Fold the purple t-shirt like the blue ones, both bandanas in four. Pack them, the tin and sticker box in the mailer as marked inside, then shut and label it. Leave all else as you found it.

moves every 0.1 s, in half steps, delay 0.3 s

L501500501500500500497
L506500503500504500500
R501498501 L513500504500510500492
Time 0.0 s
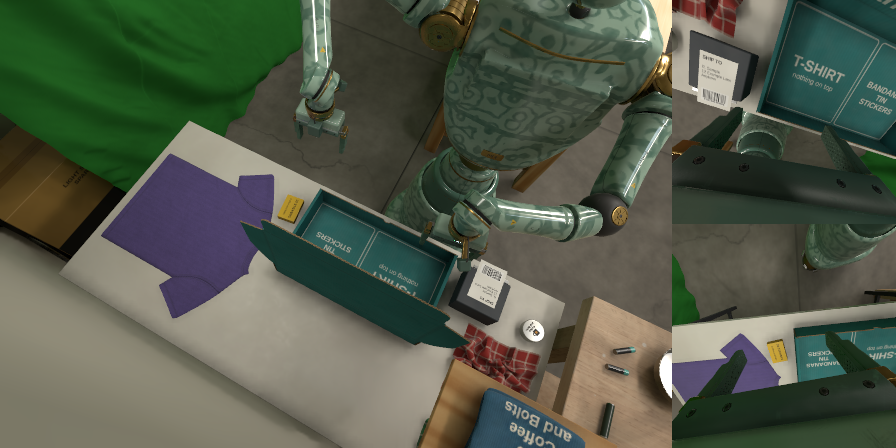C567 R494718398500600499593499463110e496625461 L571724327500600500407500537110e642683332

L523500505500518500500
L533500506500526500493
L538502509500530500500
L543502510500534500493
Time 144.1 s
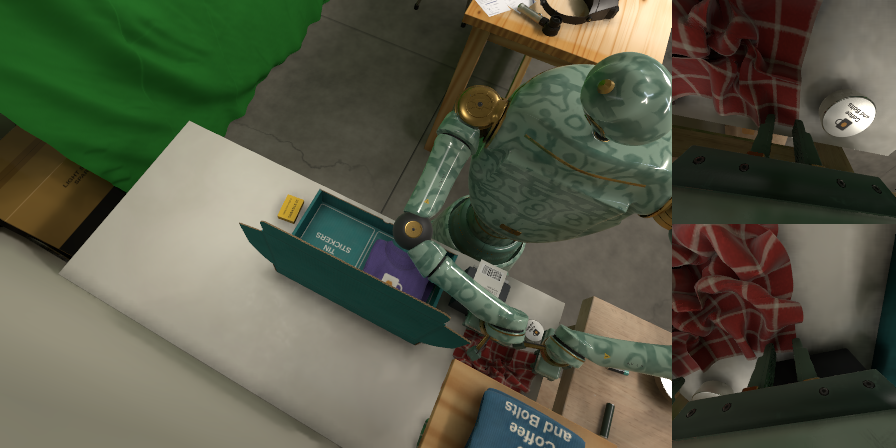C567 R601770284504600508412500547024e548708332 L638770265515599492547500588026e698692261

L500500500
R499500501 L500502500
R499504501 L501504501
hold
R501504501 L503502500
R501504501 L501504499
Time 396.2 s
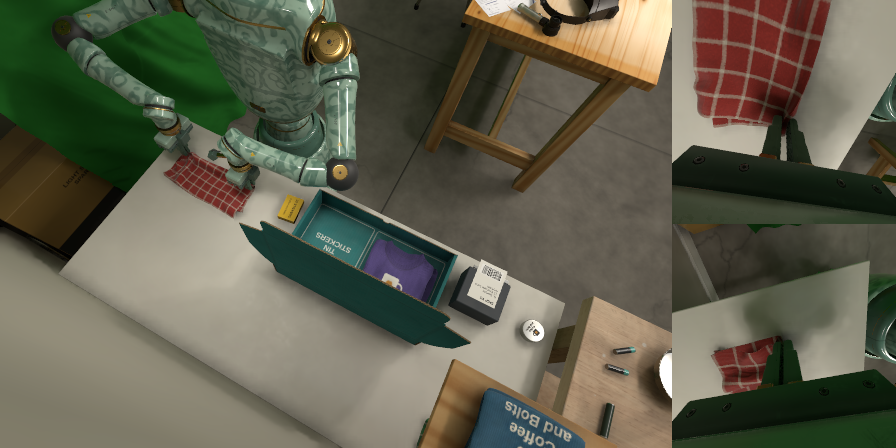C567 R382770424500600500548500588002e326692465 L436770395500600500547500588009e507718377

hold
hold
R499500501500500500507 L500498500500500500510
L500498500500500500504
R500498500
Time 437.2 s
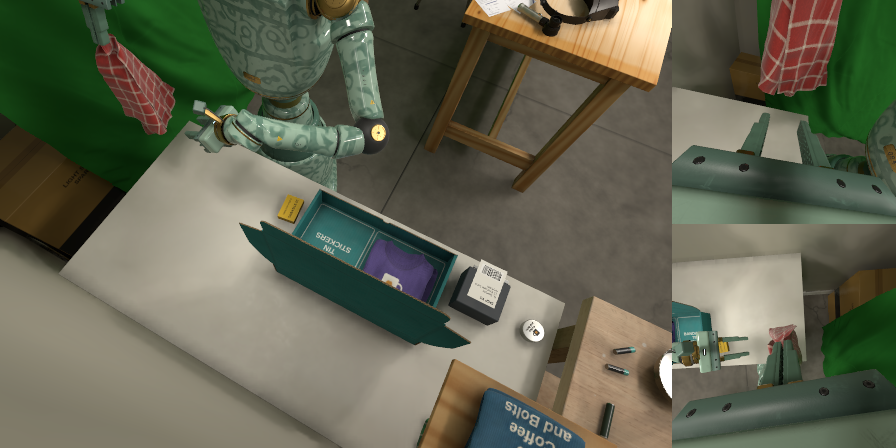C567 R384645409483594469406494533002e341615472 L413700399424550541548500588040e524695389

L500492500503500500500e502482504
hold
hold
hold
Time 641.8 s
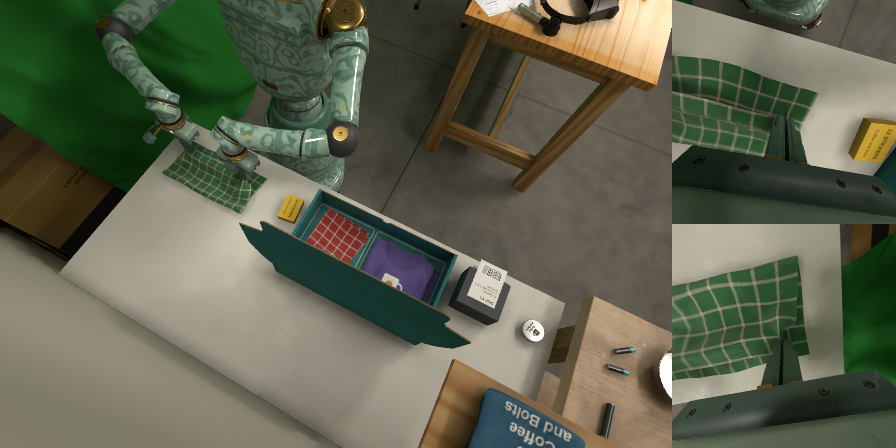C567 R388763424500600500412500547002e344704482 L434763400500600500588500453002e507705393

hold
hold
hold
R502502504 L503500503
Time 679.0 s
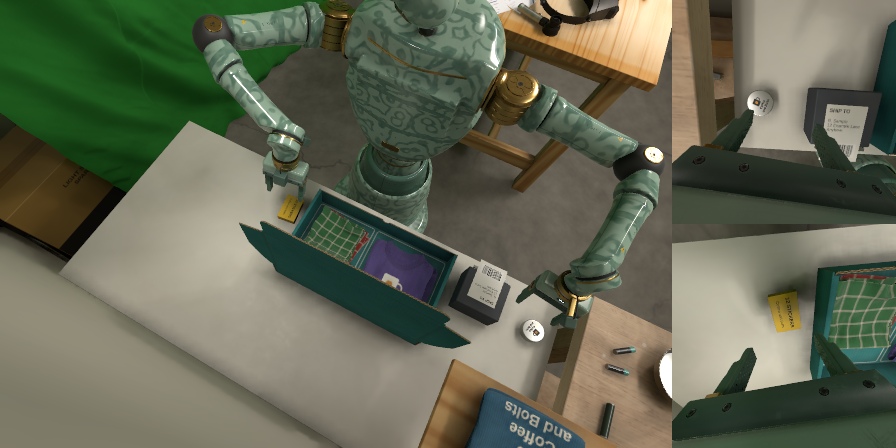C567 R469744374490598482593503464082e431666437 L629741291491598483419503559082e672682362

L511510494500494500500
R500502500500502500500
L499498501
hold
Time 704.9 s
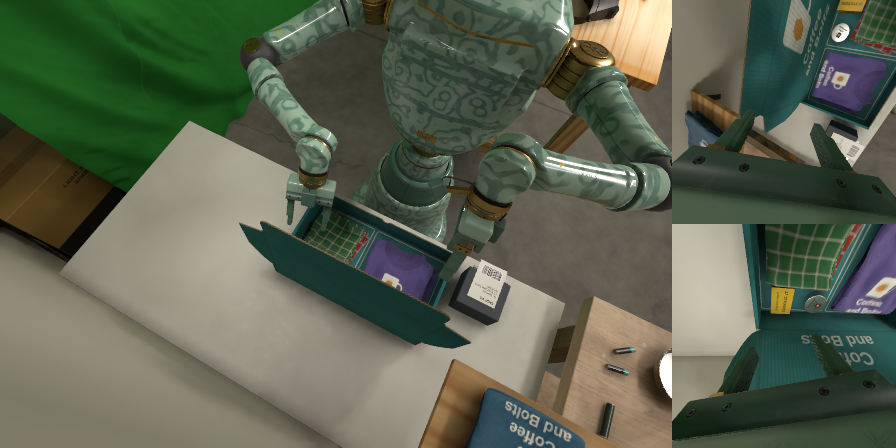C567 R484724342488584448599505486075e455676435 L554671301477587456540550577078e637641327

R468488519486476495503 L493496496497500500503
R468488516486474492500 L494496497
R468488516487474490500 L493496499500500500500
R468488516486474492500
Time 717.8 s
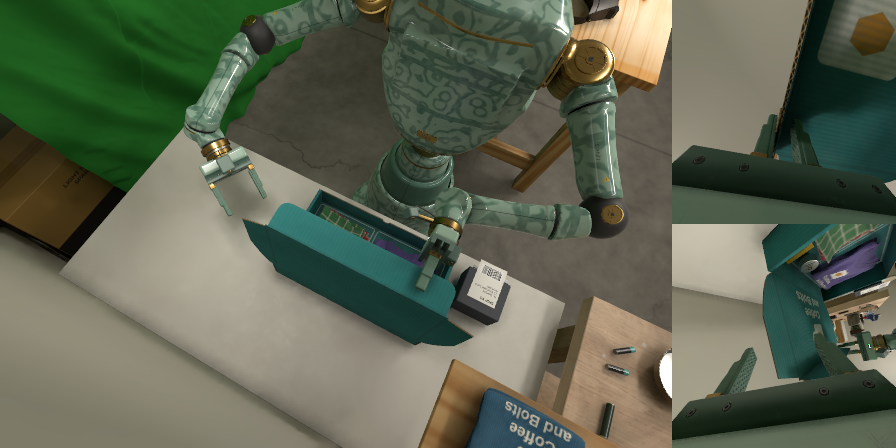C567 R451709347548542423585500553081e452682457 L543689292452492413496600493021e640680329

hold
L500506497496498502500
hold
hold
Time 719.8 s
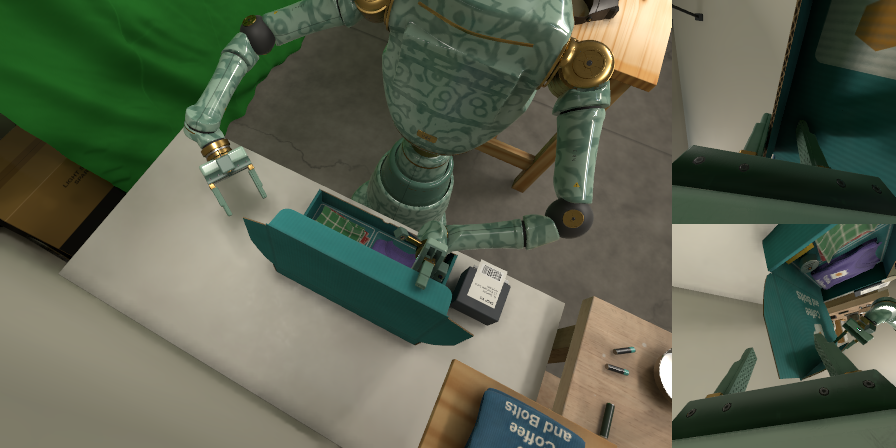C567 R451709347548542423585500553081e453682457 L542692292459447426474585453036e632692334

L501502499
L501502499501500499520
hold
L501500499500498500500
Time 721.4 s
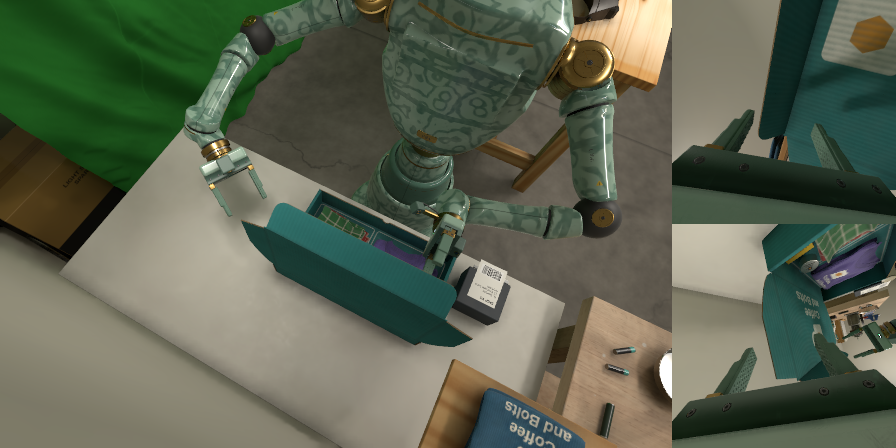C567 R451710347548542423585500553081e453682457 L552690303454476415489597479080e646687333

L525506499527512509500
L527508498527512509500
L527508495527510509500
L525510494526510508500
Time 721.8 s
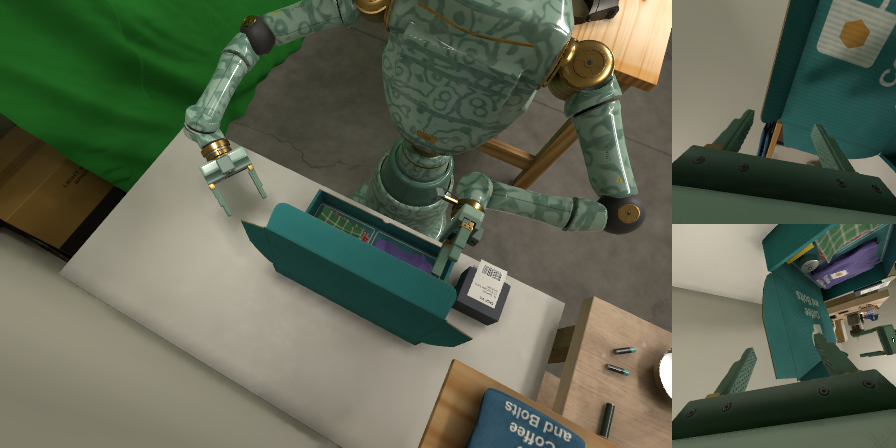C567 R451710347548542423585500553081e453682457 L559691305449493414487599500080e656683334

L525510494527512509500
L525510494527512509500e548462513
L527510492526512508500
L527512492526512508503
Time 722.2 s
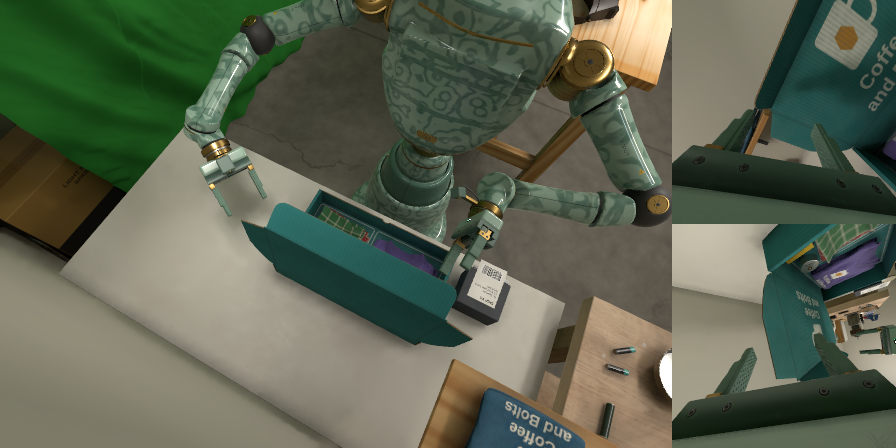C567 R451710347548542423585500553081e453682457 L564693304443505418482597519080e664679336

L524512492528510508500
L522510491528510508500
L524510490526512508500
L524510490526512508500
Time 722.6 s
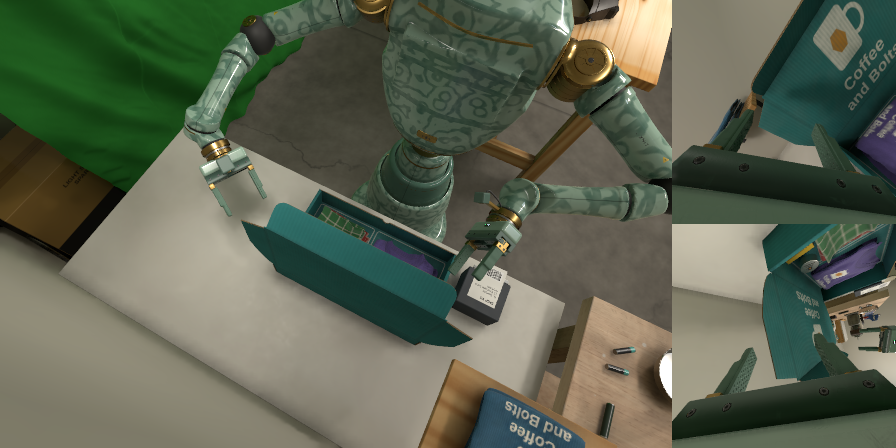C567 R451710347548542423585500553081e453682457 L569696302435517426478589540083e675671340

L524510487527512509500
L524512487527512509500
L522512485526512508500
L522512483527512506500
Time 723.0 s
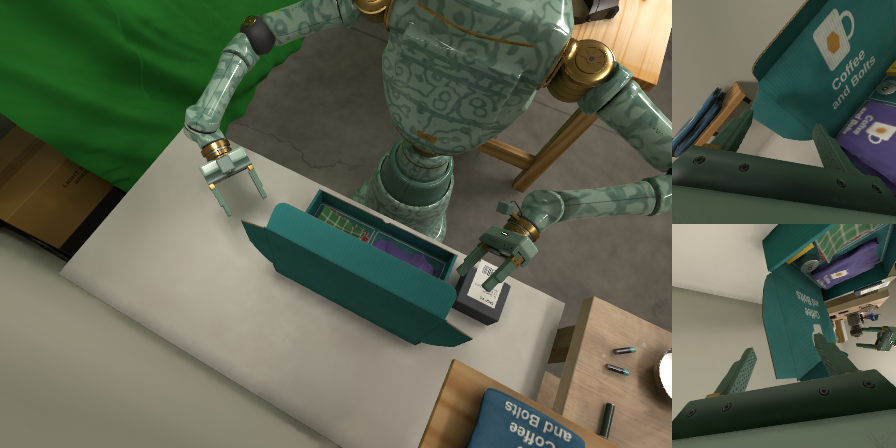C567 R451710347548542423585500553081e453682457 L574698300428527436477577559083e683666345

L521512481528512508500
L519510483527510509500
L515510484523510508500
L510508487521510507500
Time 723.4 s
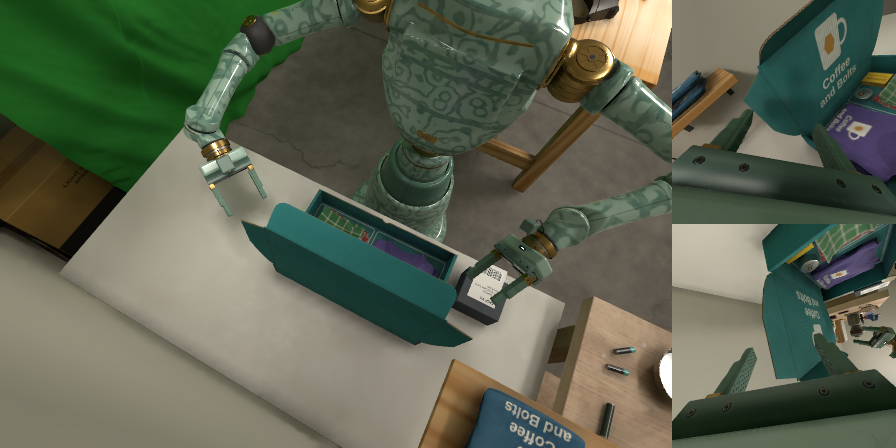C567 R451710347548542423585500553081e453682457 L580701295420535452480560578083e689662349

L507508487521508507500
L511508480523508508500e471446475
L514510477526510508500e470462477
L511514480527512506500e468480475
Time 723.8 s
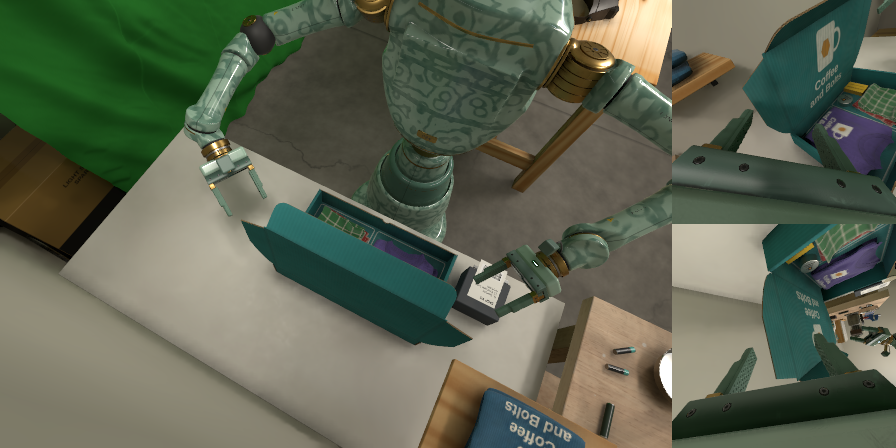C567 R451710347548542423585500553081e453682457 L582703292415538462482546587083e687656348

L504514479528512508500
L497512472527512509500
Re500500500 L492510468526510508500e451508467
L489512465526510508500e450520469
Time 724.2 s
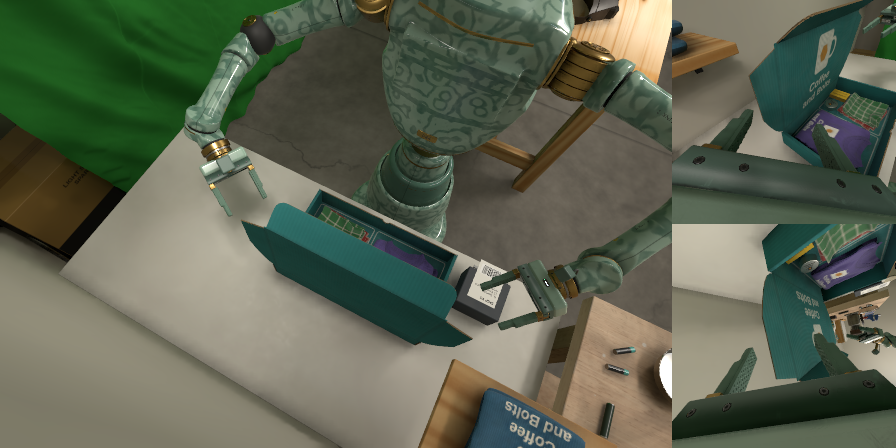C567 R451710347548542423585500553081e453682457 L585706286410538479488524596083e679647341

L489510465523510508500e448524470
L489506473517506505500e460526475
L492504482510504504500
L497500492
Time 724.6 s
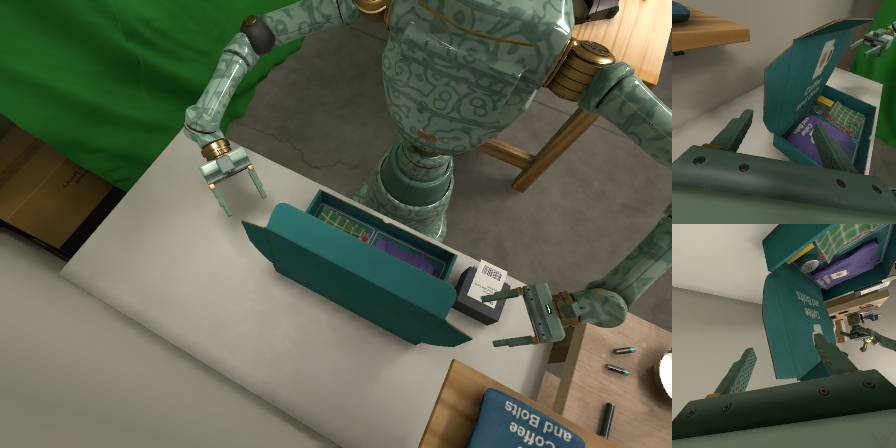C567 R451710347548542423585500553081e453682457 L583708278407535494495505600083e667650333

hold
hold
hold
R504498496 L496500502
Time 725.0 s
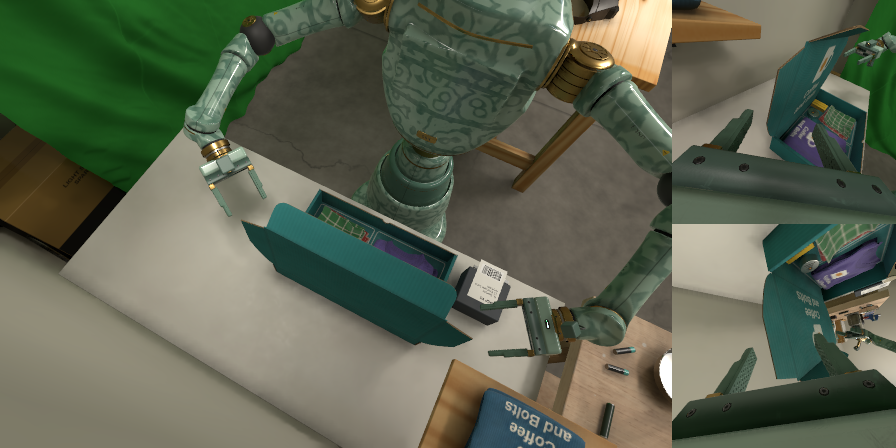C567 R451710347548542423585500553081e452683457 L581709276406534497497500600083e664652332

R508496488499500499500 L489500503
R514492480494500497500 L480498506e501508501
R515490473491500497503 L475498506e504518501
R518490470490500496500 L472500506497500500500e500516500
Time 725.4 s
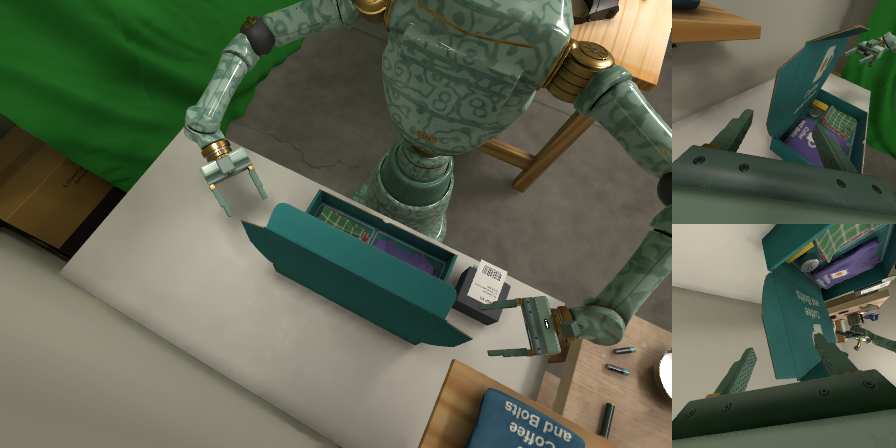C567 R452709346548541423585500553081e453683456 L580709276406534497497500600083e663652331

R519492468490500496500 L469500506496500502500e494514497
R520494467493502499500 L465498505
R521498470 L465498505
R521498470 L465498502
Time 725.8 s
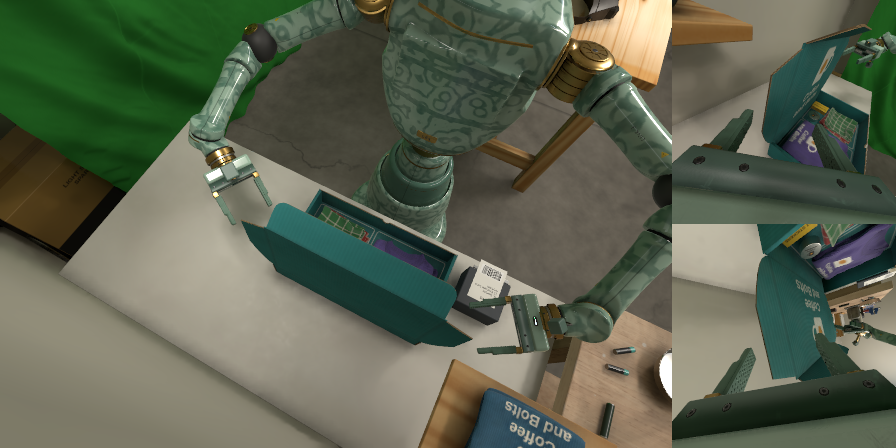C567 R455707340549535420585501553084e454685453 L575709277406534497497501600083e663655331

R519498468500500500497 L465498499500500500497
R519498468 L465498497
R518500473 L466498498
R514500480 L473498499
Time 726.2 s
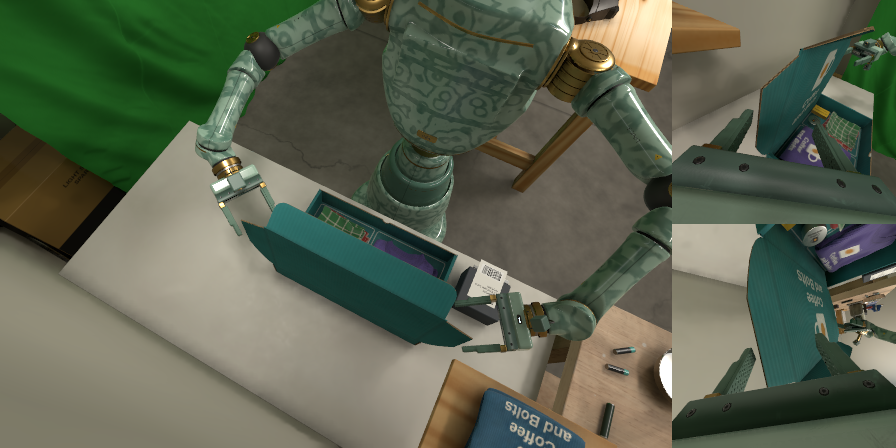C567 R460707333549533419585502552082e455687447 L567709278406533497497502600083e660656330

R510498487500500500493 L482498499500498500493
R507498496499502501500
R504498501499504501493 L499500504499496501493
R503498506497506500500 L503500506496494502500
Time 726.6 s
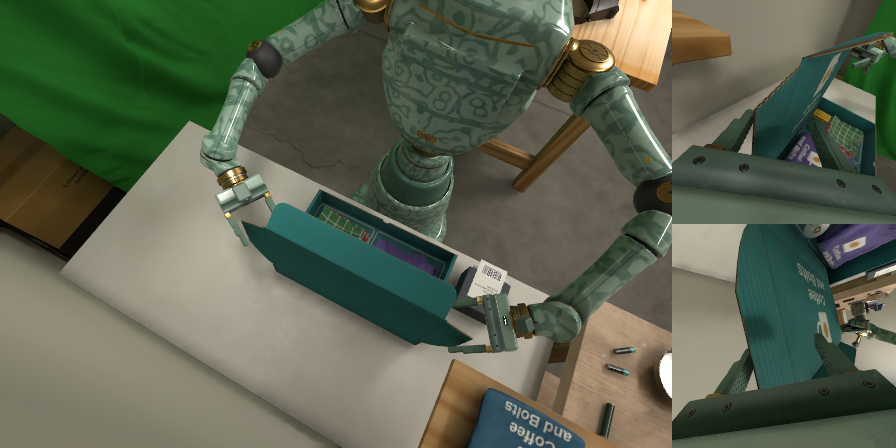C567 R463707327549533419585502552074e457687441 L560709277406533496497502600073e654657328

R503498506497508500493 L503498506497492500493
R503500506499510501500 L503498506499490501500
R504500504499510501493 L502498504499490501493
R503498503497508500500 L502500504500492500500
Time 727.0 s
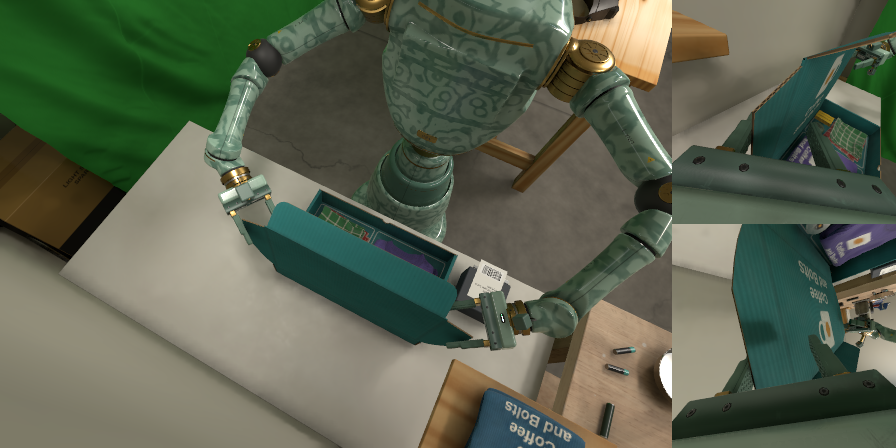C567 R464707327545532417587503548060e457688444 L560709278406533491492503600059e656657329

R503498503499508499493 L502500504500492500493
R503500503500510500500e493490513 L502500504499490501500
R503502503500512500493e492486514 L502498504500488503493
R503500503500518500500 L500498506501484501500
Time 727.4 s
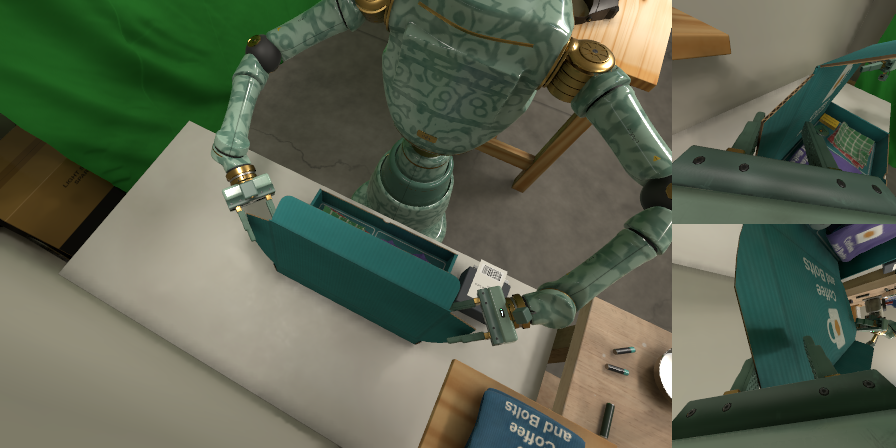C567 R464707328540532414590504543046e456688447 L560709278406532486486504599046e659658330

R503500503500522500493 L500498506500478500493
R503498503499520499500 L500498506499478501500
R503500503500518500493 L497498506500482503493
R504500501500518500500e487464502 L497498506501484501500
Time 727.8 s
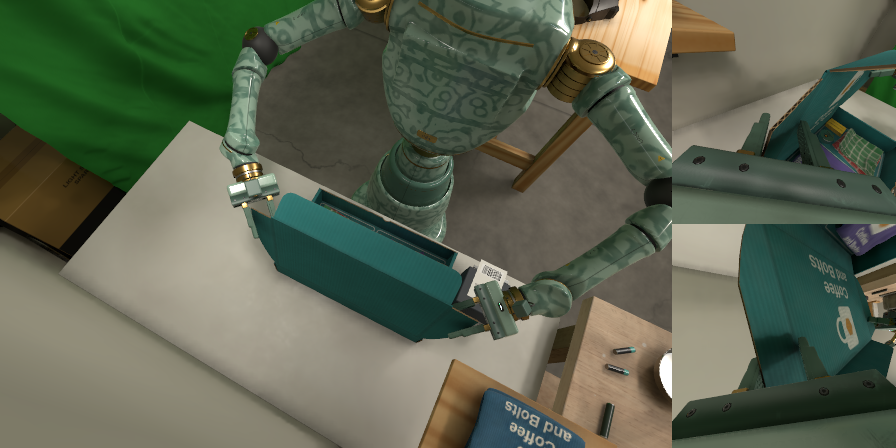C567 R464707328529532410595504532033e454685450 L560709279408531475475503597033e663660331

R511500503499516499493 L497500506501484501493
R513498501499516499500e512536508 L496500507500482500500
R507498501499522499493e523564508 L497500506500478500493
R503498500499528499500 L497498506500474503500
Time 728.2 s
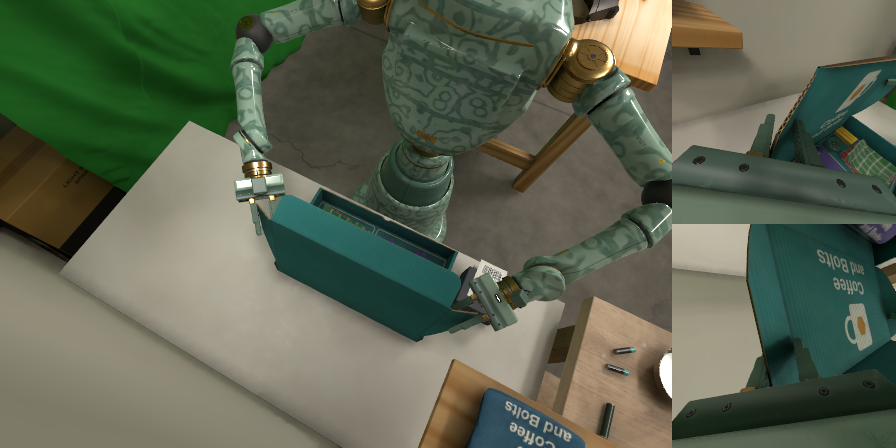C567 R465707329517531407598504519021e451678452 L560709280412531463462503592020e668667335

R503500500499530499500 L500498506500472503500
R503498500499528499497 L499498504500472503500
R501498501499518499500 L497498503499482501500
hold
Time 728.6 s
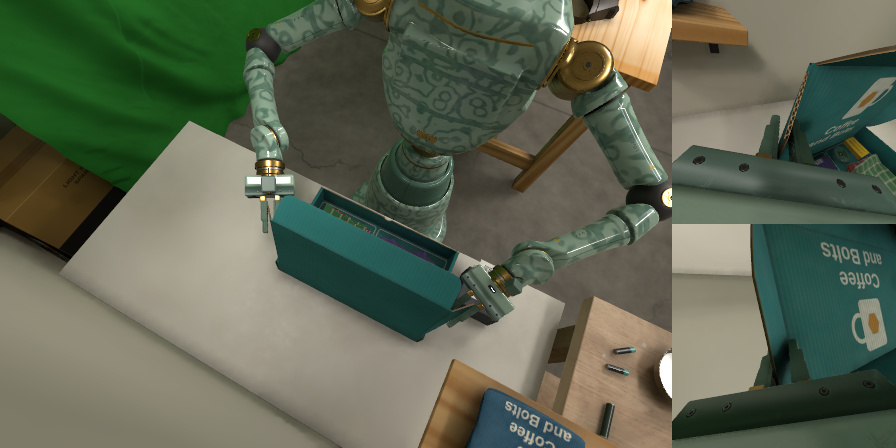C567 R466707330499531405600502500014e457693454 L560709281421531446444502583014e670682340

hold
R501498501500500500500 L501498501500500500500
hold
R501498501500504500500 L499498501500496500500
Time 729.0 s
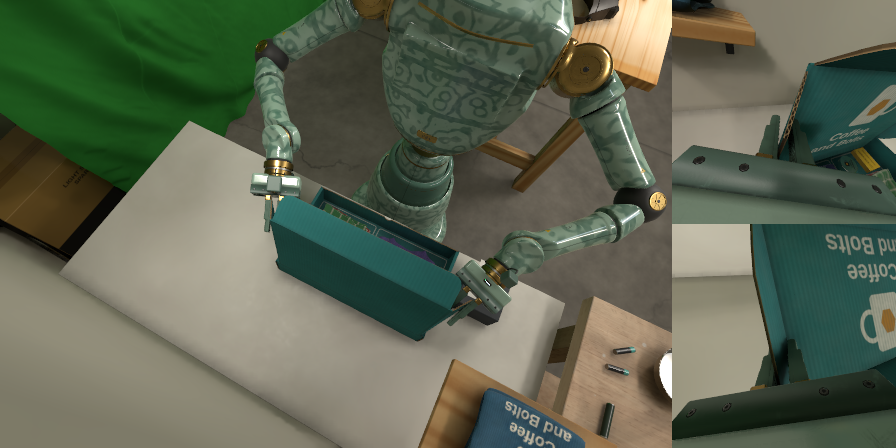C567 R467707330492530405600502492012e460697454 L560709281426530440438502578014e669686341

R503498500500512500500 L497498503500490500500
R507496498499520501500 L496498504499482501500
R507496498497526500500 L494498503500476503500
R507496498499530499500 L493498504500470503500
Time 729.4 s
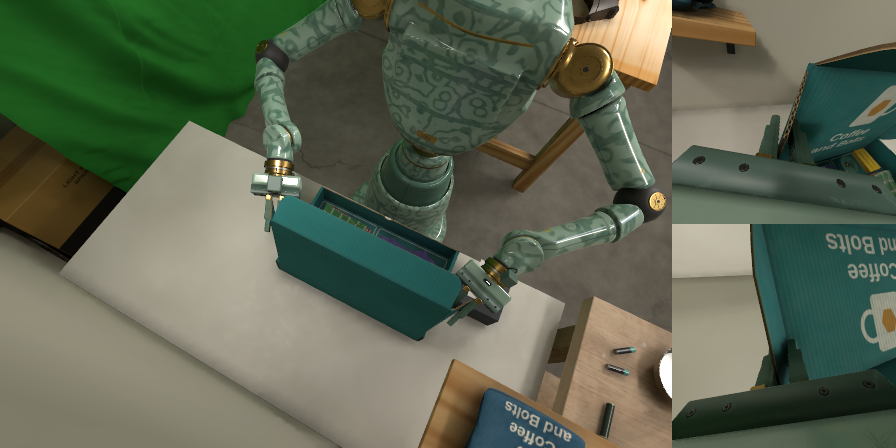C567 R467707330491531405600502491012e460697454 L560709282427531439437502577014e669686341

R507496498499532499500 L494498506500468503500
R507498498499534501500 L494500506500468503500
R507498498499534501500 L496500504500466500500
R506498500499534499500 L496500504500466500500
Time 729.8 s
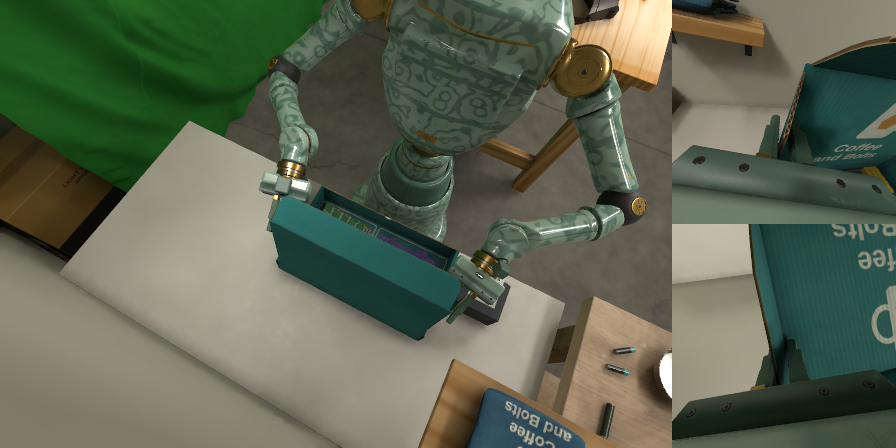C567 R468707330473530408596501472012e467706450 L560709282439529427423501564014e664694343

R506500500499536499500 L494500506500466503500
R507500498499536499500e561526453 L494500506500466503500e434538511
R508498500500534500500 L494500506501466501500
R507498498500534500500 L493500504500466500500
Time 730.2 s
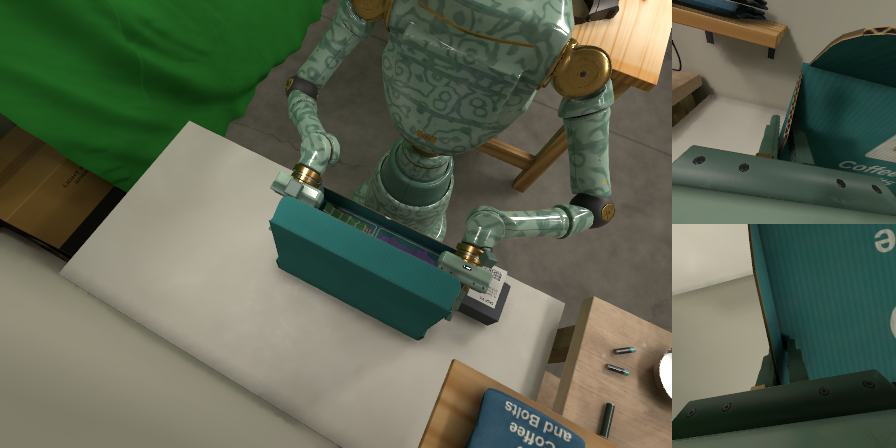C567 R469707329451529418586499449012e479716442 L559709283458529414410500544014e654703345

R507498498499534499500 L493500504500466500500
R510498498499532499500 L493500507500468503500
R508498497500530500500 L492500506500470503500
R508498497500524500500 L493500504500476500500
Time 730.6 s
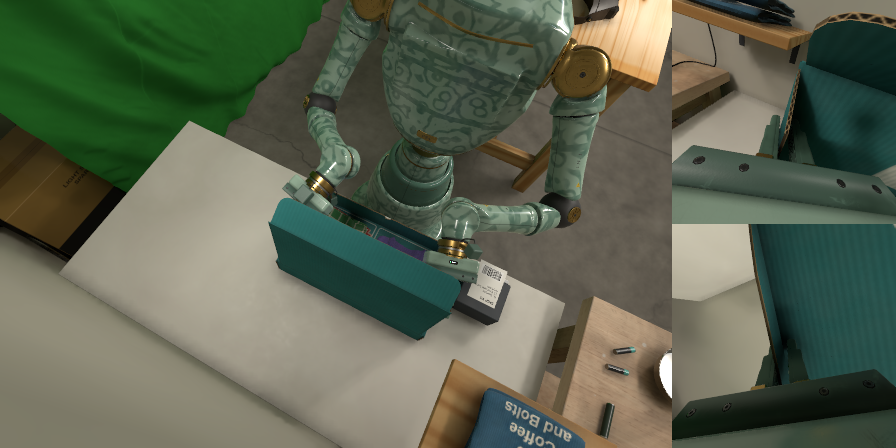C567 R470707329432529432570498429012e492721433 L558709283480529406402499520013e640711348

R507500498500518500500 L493500504500482500500
R504500498500510500500 L494500503500490500500
R504500498
L499498501
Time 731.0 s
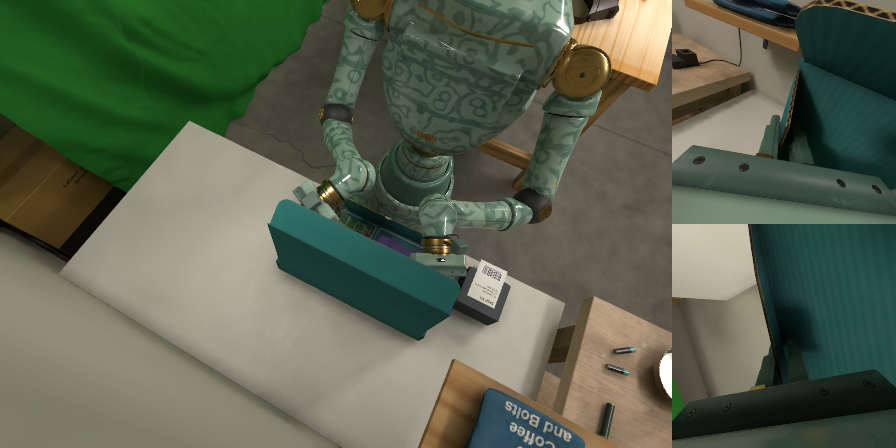C567 R471707328421530447555498417012e504721424 L557709284499530404400498500013e626715353

hold
hold
R501500501500496500500 L500498503500504500500
R500500503500490500500 L503498503500508500500e522494491
R499500504500484500500 L504500501500516500500
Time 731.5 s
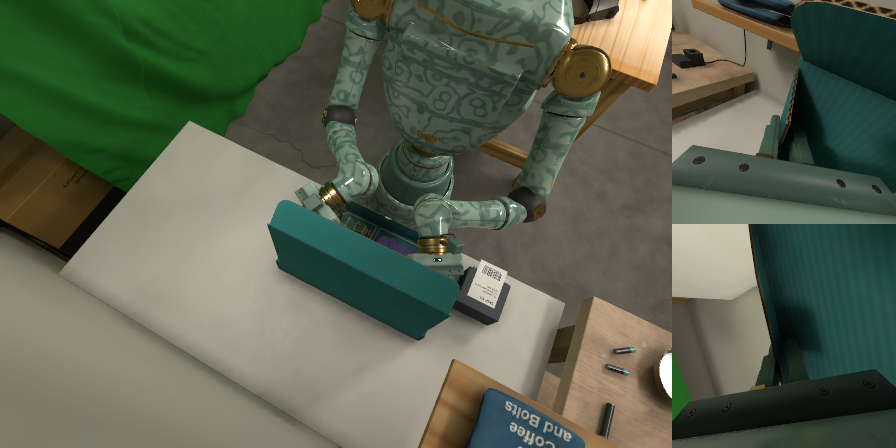C567 R471707328419530449552498415012e506721422 L557709284502530405400498498013e623716354

R499500504500480500500 L503500500500522500500
R499500504501476501500e453500535 L503500500499524499500
R497500503501472501503 L504498498499526499500
R496500504501472501500 L504498498500528500500
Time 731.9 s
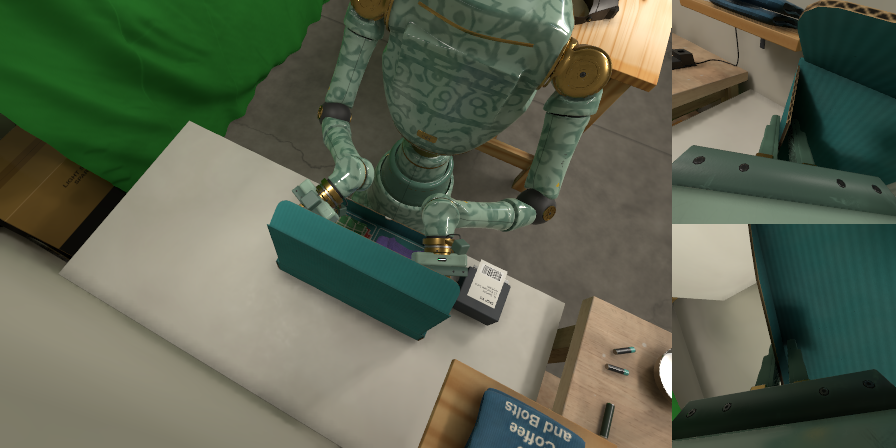C567 R471707329425529440562498421012e501722427 L557709284491530405400498509013e630714351

R496500504500472500500 L506498500500528500503
R497500503500472500500 L506498500499528499500
R496500504501472501500 L506498500500528497500e562462482
R496500504501472501500 L506498500500528497500
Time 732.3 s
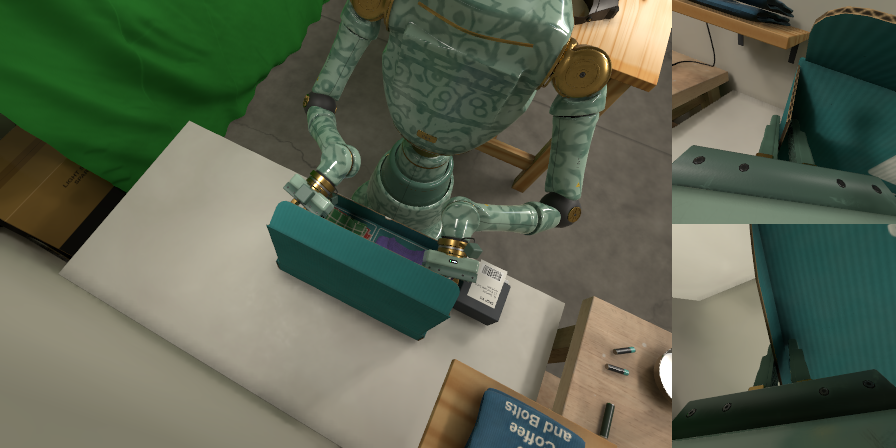C567 R470707329437529428575499434015e492721433 L558709284474529408404499527013e640711348

R496500504501472501505 L504500498500528500503
R496500504501472501500 L504500498500528500500
R496498502500472500506 L504498498499530499503
R497498503500472500500 L504498498499530499500
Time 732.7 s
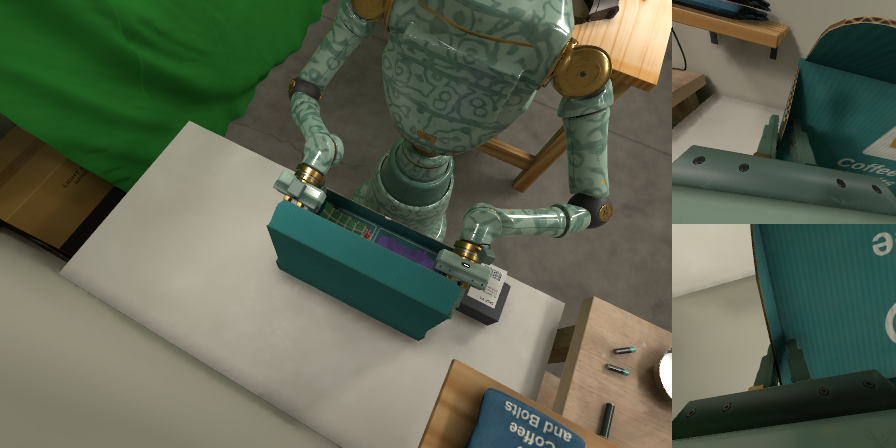C567 R469707330456529415589500454016e478716444 L559709284453529417413500549020e656702345

R496500504501470501503 L506500500501528499503
R496500507501470501500 L509500503501528499500
R495500514501472501503 L513500504499528499500
R495500526501474501500 L521500509499528499500
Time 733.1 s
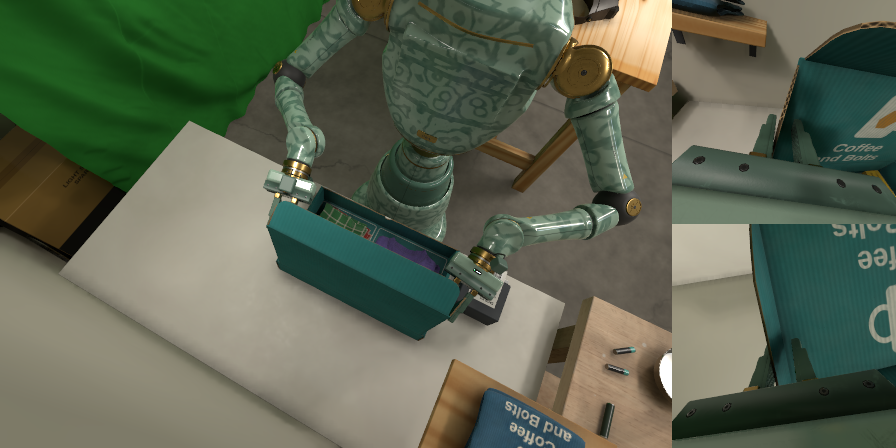C567 R469707331475529408597501474025e468707451 L560709283437530429426501567026e665694343

R495500537500474500500 L533500518500526500500
R498500548500480500500 L542498526500518500500
R501500554500488500496 L545500531500512500500
R500502547503490500500 L537502525500510497500
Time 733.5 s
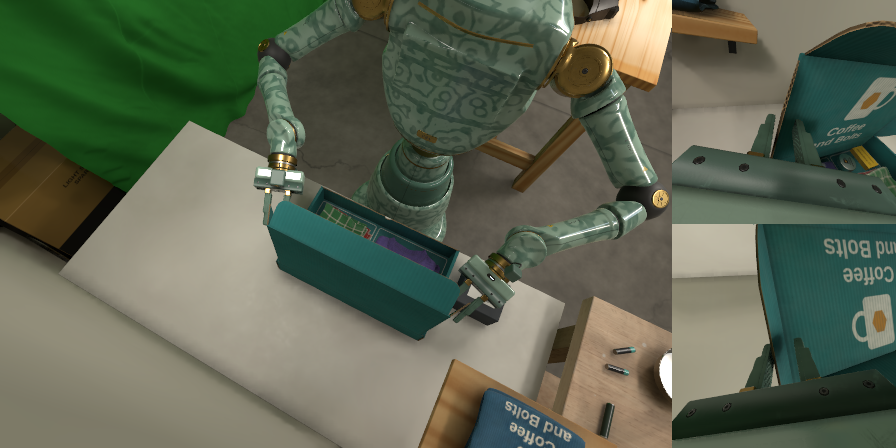C567 R467707336494530405600502495028e459696460 L565709285423530443441502581026e674685344

R494502533506488500493 L530500512503512494494
R492500517508486500495 L520500502506514494500
R490498510508484500500 L511498500506516494500
R490496507508484500496 L510496498504516493496
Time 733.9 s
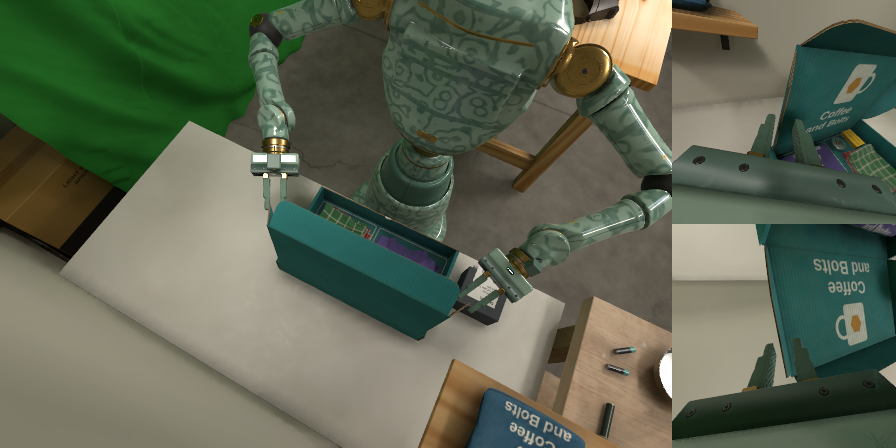C567 R467707345502531405600503503021e456690469 L573709290420531449447503585026e681680347

R490494507508486500500 L503496500506516494500
R494494506508488500500e487450490 L503496500506514494500
R493496504507490501500 L506494497503510494500
R493496504507490501500 L506496497503510494500
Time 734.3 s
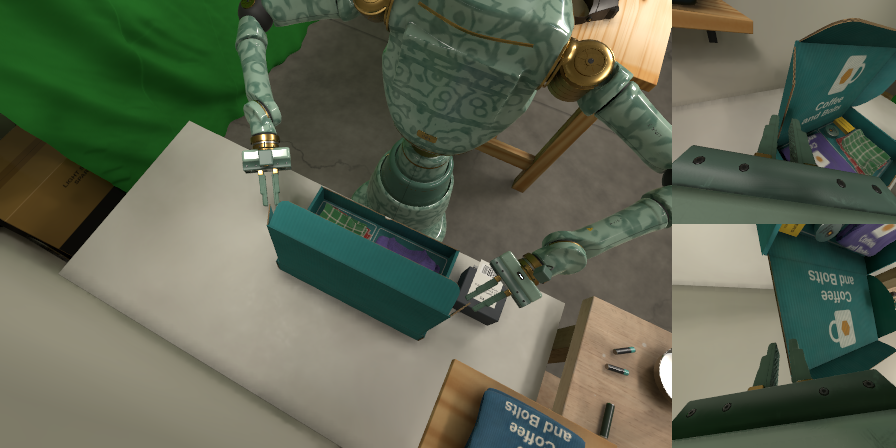C567 R465707347512536408599502514015e451677470 L575709290416536460458502591016e683668345

R496494504508488500495 L508494497503510494495
R497492503508484500500 L510490496503514491500e473438488
R497490503508482500500 L508492497505518489500e474454489
R496490502510480501500 L504494496505520489500e479474491
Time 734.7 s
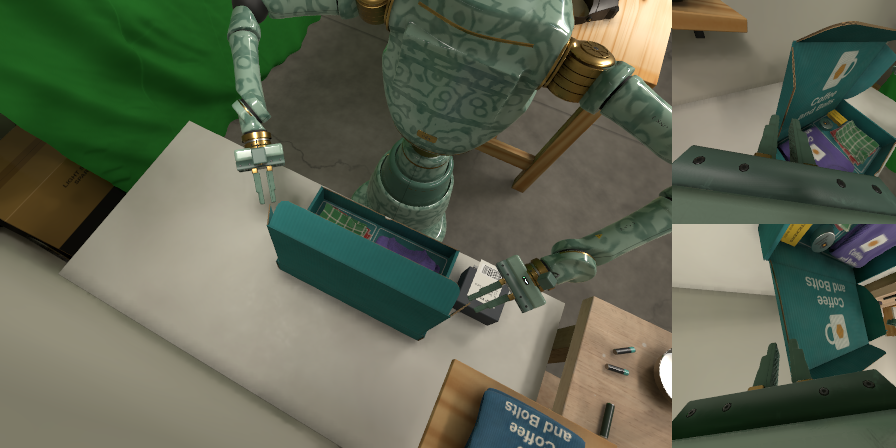C567 R463706348520543412597502523010e449669468 L577707289414541469467501594011e678649340

R497488497511476503497e498496476 L501492496504524487497e479484491
R496488496510474504500 L500492494501526487500e471482487
R494488492511474505497 L497490489501526487497e467484485
R491490489511474505500 L494490486501526487500e460490481
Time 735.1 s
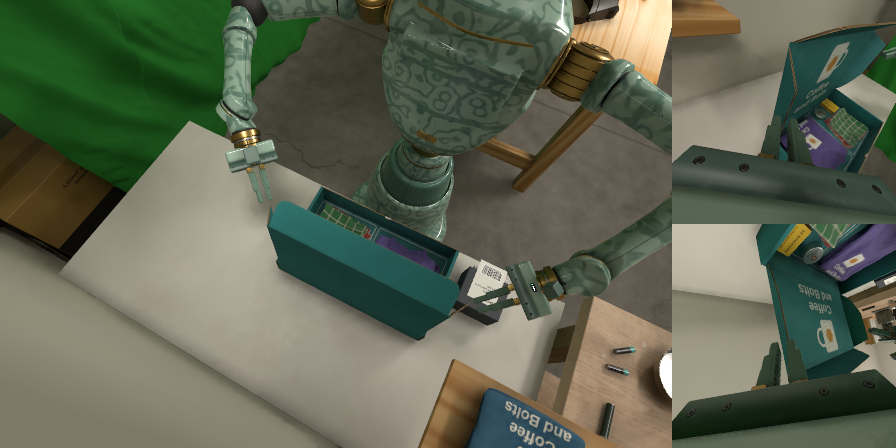C567 R462704348533549419592501538005e449669465 L578705288414549484482501598005e673642338

R490490485510474504500 L494492483501524487500e457498478
R488494483509476505500 L492494482500524489500e457506478
R491496483510476507500 L491498483500526492500e450510477
R497498477509474505500 L484498485500526492500e446514476
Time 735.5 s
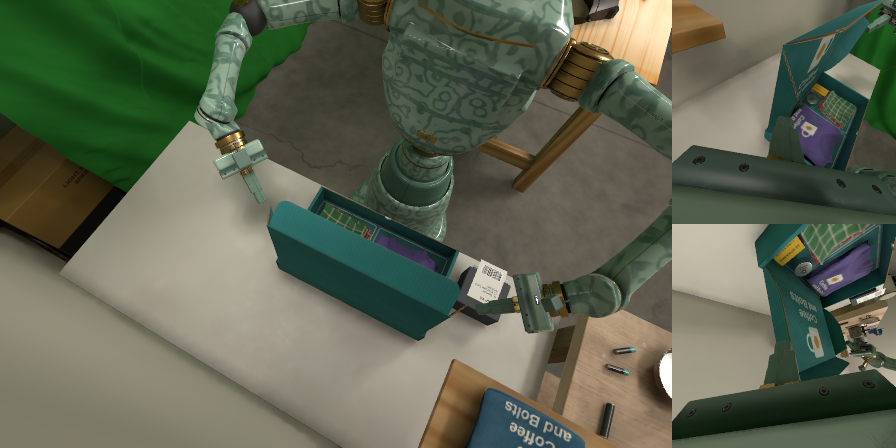C567 R460701346547556432582500557000e449669455 L577703285418557501501501600000e664640334

R499502472506474506500 L476500485500524492500
R502500472506480506500 L474500486498520493500e446524481
R504500479504486504500 L480500492498516496500
R503500489 L490500496
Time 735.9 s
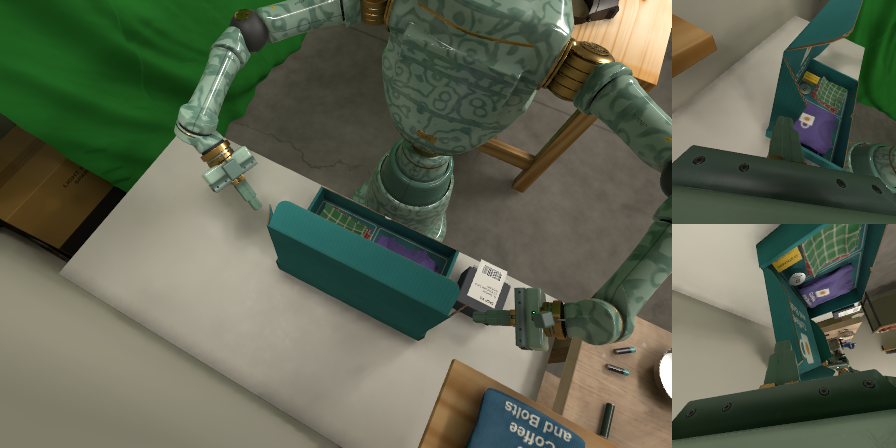C567 R459701340556562445570500572000e452668440 L573703281424563516521500598000e652643329

R501498496499498501500 L496498499500502500500
hold
hold
hold
